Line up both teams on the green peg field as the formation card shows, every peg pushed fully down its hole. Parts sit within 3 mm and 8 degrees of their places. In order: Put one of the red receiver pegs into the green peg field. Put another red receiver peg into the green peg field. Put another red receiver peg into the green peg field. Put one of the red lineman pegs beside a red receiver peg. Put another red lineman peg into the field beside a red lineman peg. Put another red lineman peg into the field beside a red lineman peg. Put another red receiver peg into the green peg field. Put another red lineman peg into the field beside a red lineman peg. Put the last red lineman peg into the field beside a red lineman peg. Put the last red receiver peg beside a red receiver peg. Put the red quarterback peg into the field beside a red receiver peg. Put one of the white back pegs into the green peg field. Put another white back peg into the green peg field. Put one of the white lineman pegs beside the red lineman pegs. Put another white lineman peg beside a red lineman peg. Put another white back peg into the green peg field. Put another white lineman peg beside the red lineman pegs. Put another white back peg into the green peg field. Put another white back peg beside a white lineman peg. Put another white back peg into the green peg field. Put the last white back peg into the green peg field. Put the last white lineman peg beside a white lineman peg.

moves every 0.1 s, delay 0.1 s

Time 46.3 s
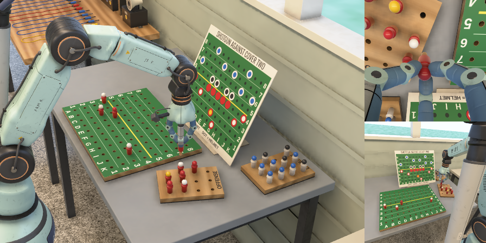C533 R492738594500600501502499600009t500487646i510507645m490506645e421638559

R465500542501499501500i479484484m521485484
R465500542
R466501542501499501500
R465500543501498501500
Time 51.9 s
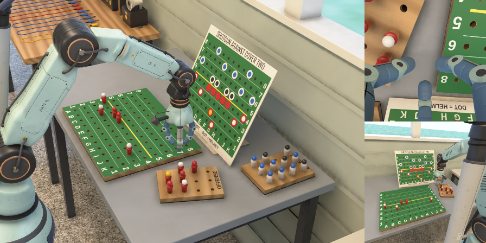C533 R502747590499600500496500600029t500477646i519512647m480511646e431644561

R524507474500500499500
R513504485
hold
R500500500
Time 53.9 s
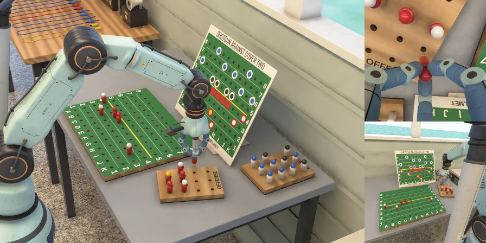C533 R505741587501600500496500600008t500488645i511506645m489506645e430644560

R467486533501500501500
R465495536
R464498537
R464500536
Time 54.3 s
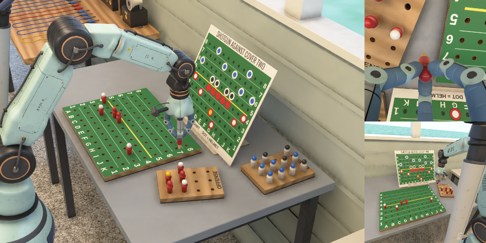C533 R490738602500600501496499600008t500488645i511506645m489506645e422639562

R464500536501500501500
R464501537
R464500537i470484476m530482474
R464500537501500501500
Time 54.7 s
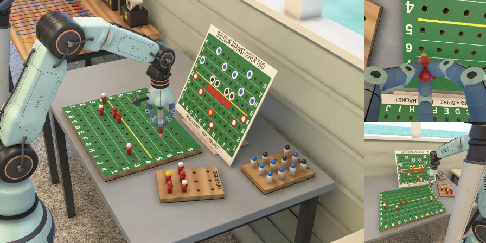C533 R477738616500600501496499600008t500488645i511506645m489506645e417637565

R464500537
R464500536
R464501536501500501500
R464502536
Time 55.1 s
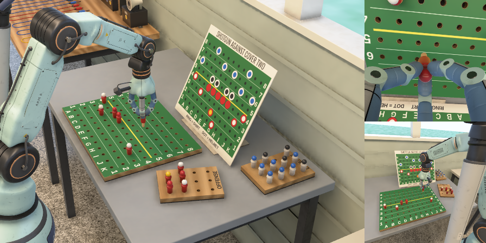C533 R461738632500600502496498600008t500488645i510506645m488506645e413637570

R465502536
R469503531
R476502524502500501500
R487501513
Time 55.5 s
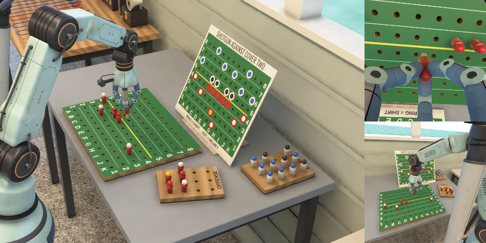C533 R446739647499600503496497600008t500488645i510506645m488506645e411638576

hold
hold
hold
R500516499501499499500
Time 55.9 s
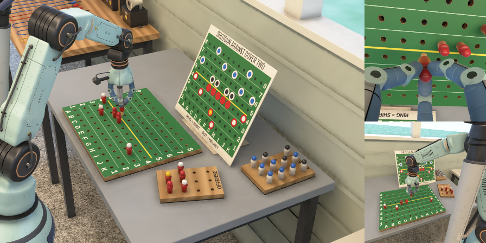C533 R445739648499600504496496600008t500488645i510506645m488506645e411638576

R499531498502499498500
R499532499
R500528499
R500529500
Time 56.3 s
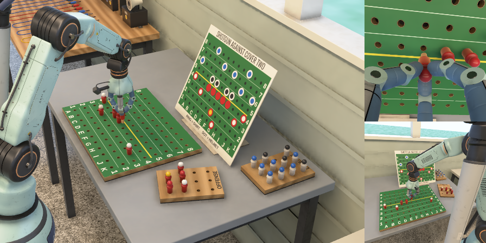C533 R445750648500600505495495600008t500488645i510506645m488506645e413641580

R500528500
R500519500
hold
R500510499i470483475m530483475
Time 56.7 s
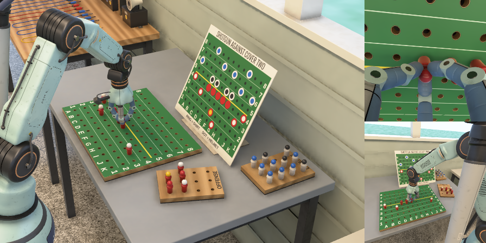C533 R445757648500600506495494600008t500489644i510506645m489506645e415643582

hold
R500509499t500518490i476486483m524486483
R500505500t500506497i491495495m509495495
R501501500t500499500i501500500m499500500
R501500500t500497500i503501500m498501500
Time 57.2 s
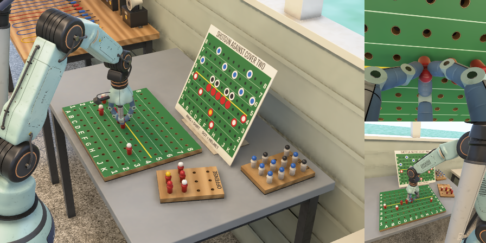C533 R444757648500600506495494600009t500488645i511506645m488507645e414643582

Rt500495500i504502500m496502500
Rt500492501i507504500m494503500
R500500500t500491502i507505501m494504501
Rt500494501i505503501m496503501
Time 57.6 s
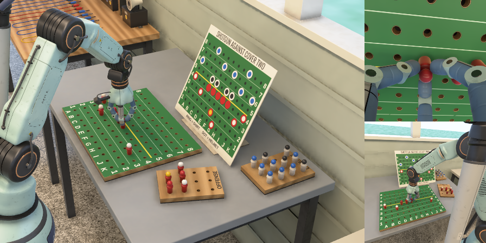C533 R445757648500600505495495600024t500480646i517510645m482510646e415643582

R500497500t500498501
R501483498
R504470494
R513472479499501500500
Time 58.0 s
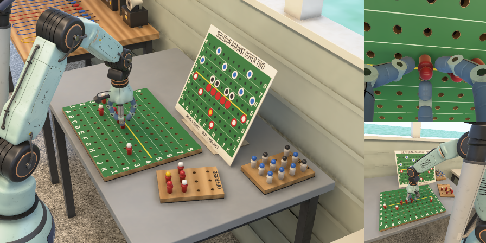C533 R445750647500600505495495600029t500478646i519511646m481511646e413640578

R523482464
R528491456499501500500
R529497454499502500500
R530499453
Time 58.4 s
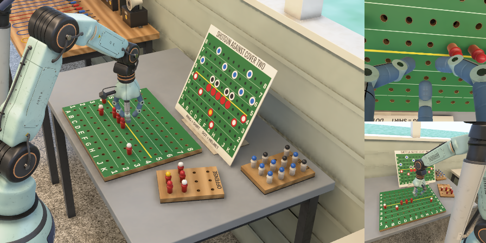C533 R455745632500600505497495600029t500478646i520511646m481511646e412636568

R530500452499501500500
R530500453498501500500
R530500453
R530500453499502499500
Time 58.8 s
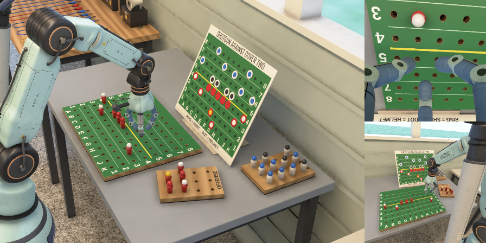C533 R467745611500600503499497600029t500478646i520511646m481511646e414635561

R530500453499502499500
R529500453498501500500
R530501453498501500500
R530501454
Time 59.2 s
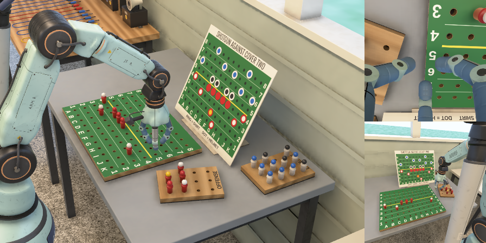C533 R480745590500600503501497600029t500478646i520511646m481511646e416635556

R530502453498502499500
R530503452
R528506455
R525507461499501500500t500499500
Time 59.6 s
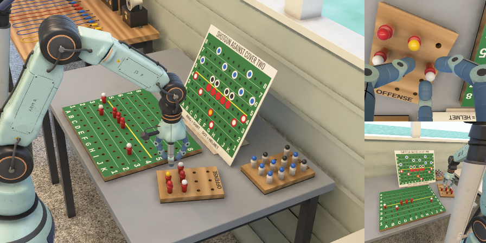C533 R493746570500600501503499600029t500478646i520511646m481511646e423638552

R520506470498502500500
R511504483
hold
R500500500
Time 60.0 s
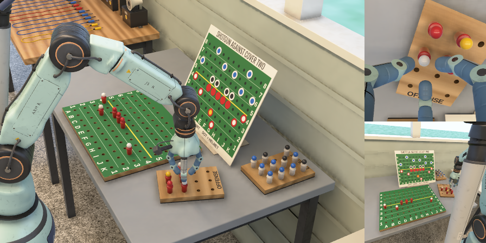C533 R500748559500600500505500600029t500477647i520511646m481511646e427640551

hold
R500502500
R500510501
R500518502t500506500i496498500m504497500
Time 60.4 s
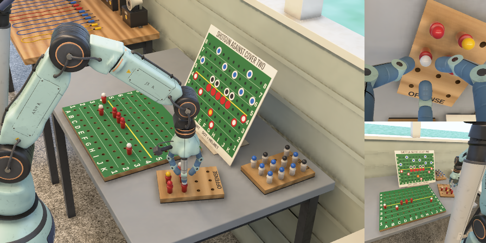C533 R500749559500600500505500600029t500477647i520511646m481511646e428641551

R501518501t500512500i491495500m509494500
R500514500m509494500
R500507500t500504498i495497498m505497498
Rt500511494i484491491m516491491
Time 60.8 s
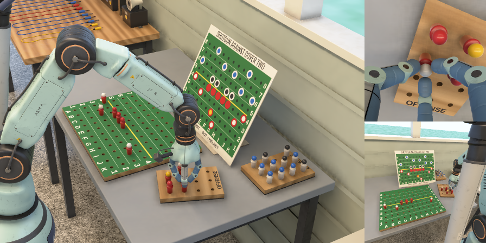C533 R500756559500600500505500600013t500487647i514508647m487507647e430642551

R500500500t500520487i474485480m526486480
Rt500524485i470483476m530484476
R500498500t500524484i470483475m530484475
R500485500t500523485
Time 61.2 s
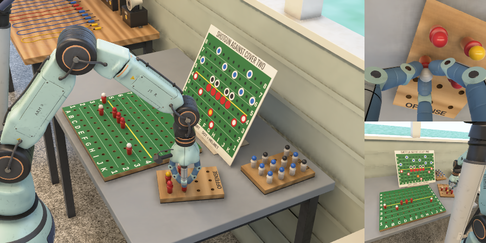C533 R500756560500600500505500600008t500489645i511506645m489506645e430642551

R499470501
R491462507
R482462515501500500500
R473473523
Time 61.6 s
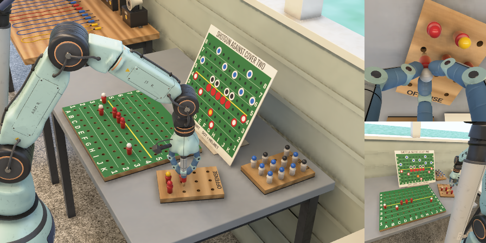C533 R496741563501600500505500600008t500489645i511506645m489506645e421637551

R466486529
R461494533
R461499533501500501500
R461500533
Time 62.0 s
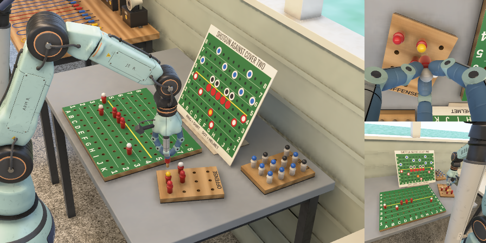C533 R483737574501600500505500600008t500489645i511506645m489506645e409632551

R461500534
R460500534501500501500
R461500533
R461500533502500501500
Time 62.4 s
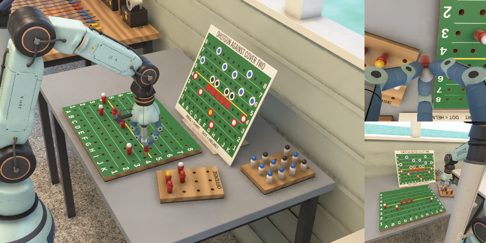C533 R465737589500600501505499600008t500489645i512506645m489506645e401629550

R461500533
R461500533
R460500534
R460501534501500501500
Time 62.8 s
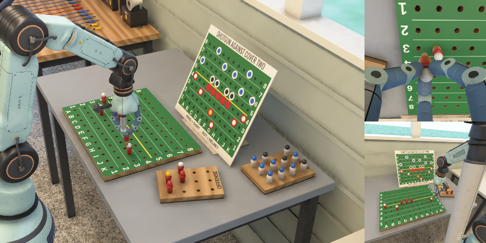C533 R449737603500600502505498600008t500489645i512506645m489506645e398628549

R461501534
R461502533
R462503532502500501500
R466503529
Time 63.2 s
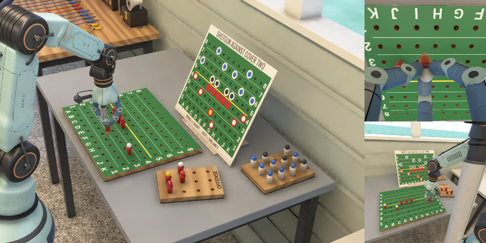C533 R430738619500600503505497600009t500489645i512506645m489506645e398629551

R474503522
R485502513
hold
hold
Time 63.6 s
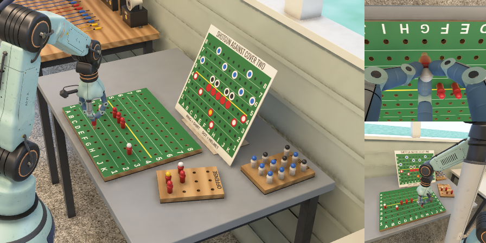C533 R422739625500600504505496600009t500489645i512506645m489506645e399629554

R501500500
hold
hold
R500516500501500500500
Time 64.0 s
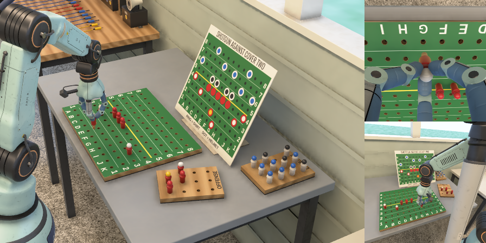C533 R423739625500600504505496600009t500489645i512506645m489506645e399629554

R500531499
R501534500501500500500
R500529500
R500528499
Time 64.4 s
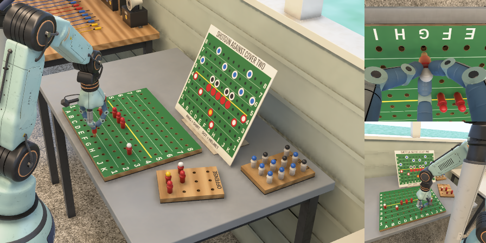C533 R423751625499600505505495600009t500489645i512506645m489506645e402631561

R500528499500500499500
R500519500
hold
hold
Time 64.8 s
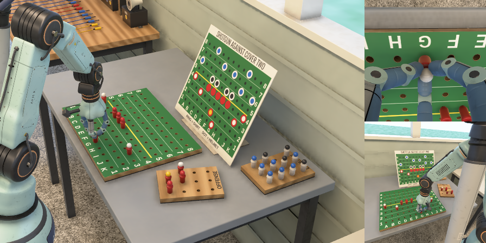C533 R423757625500600506505494600008t500489644i512506644m489506644e404632565

hold
R500505500t500512493i483491490m517491490
R500501500t500501500i499500500m501500500
R500500500t500498500i502501500m498501500
Rt500496500i503502500m497502500
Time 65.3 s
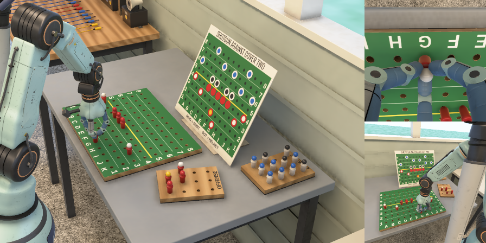C533 R423757625500600506505494600011t500488645i513507645m488506645e404632565

Rt500493500i505503500m495503500
Rt500491501i506504501m493504501
Ri504503501
R500497500t500496501i502501501m497502501
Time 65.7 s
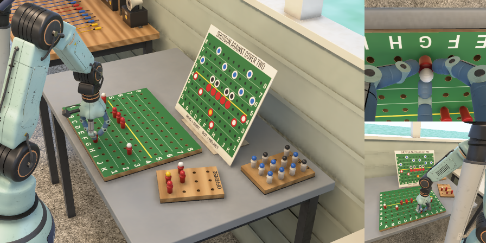C533 R423757625500600505505495600024t500480645i518510645m483510646e404632565

R501484500t500499501i501500501
R503472497
R514473485t500500501
R527481473
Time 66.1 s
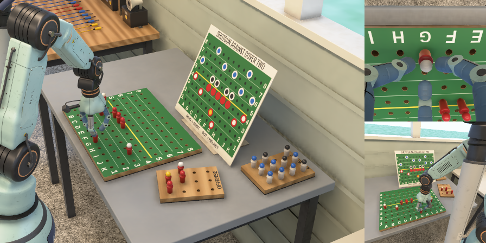C533 R424749624500600506505494600029t500478646i520511646m481511646e401630557

R534489466499500500500
R536495464
R536499464498500500500
R536500464
